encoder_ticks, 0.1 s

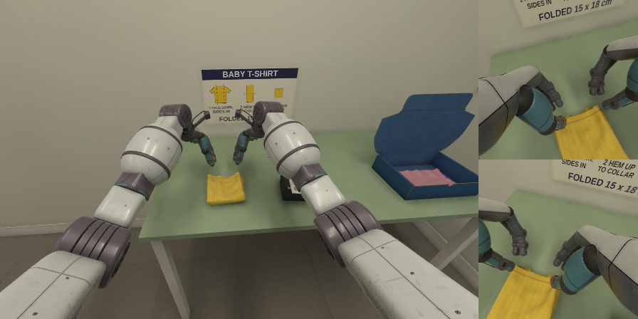R joints 86 9 -25 58 38 -84 28, 960 -66 877, -28 38 -88, 95 -1 -30, 22, tips 21 37 153, 30 79 155, 6 79 154. L joints 87 8 -27 57 38 -83 30, 959 46 875, -28 -37 -89, -95 0 30, 22, tips 22 -37 153, 30 -79 155, 6 -79 155. Torso joints 413. Base. Head -5 35. Camera 232 -8 1382, 82 -7 -57, -9 -100 0
3031,2152,1766,2707,2480,1091,2371,22,21,37,153,30,79,155,6,79,154,3039,2144,1741,2699,2485,1099,2384,22,22,-37,153,30,-79,155,6,-79,155,413,0,0,2048,1991,2445

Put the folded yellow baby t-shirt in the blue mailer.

3025,2157,1768,2723,2478,1098,2371,21,21,37,153,30,80,155,6,79,154,3036,2147,1742,2710,2483,1102,2385,22,22,-37,153,30,-79,154,6,-80,154,413,0,0,2048,1990,2445
